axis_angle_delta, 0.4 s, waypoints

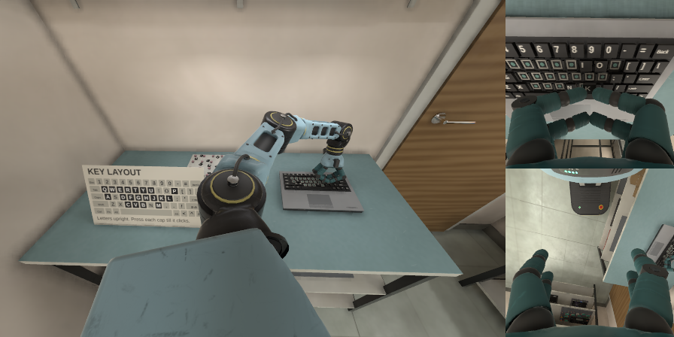R 285 -6 1236, 0 0 -100, 0 100 0, 112, tips 19 -66 131, 19 66 131, -19 66 131, -19 -66 131. L 487 494 845, -7 -27 -96, 97 -26 0, 5, tips 19 10 109, 19 -11 109, -19 -7 108, -19 7 108. Base. Head 77 42. Camera 72 84 1376, 16 72 -68, 98 -22 0

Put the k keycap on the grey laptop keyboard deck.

right position: 0.0 0.0 0.0
left position: 0.0 0.0 -1.0; rotation: 0.83 -0.56 0.01 0.4; gripper: 0.0; thumb: 0.0 -0.2 -0.2; index: 0.0 0.3 -0.2; middle: 0.0 0.1 0.0; ring: 0.0 -0.1 0.0
base: 0.0 0.0 0.0
head: -0.1 0.0
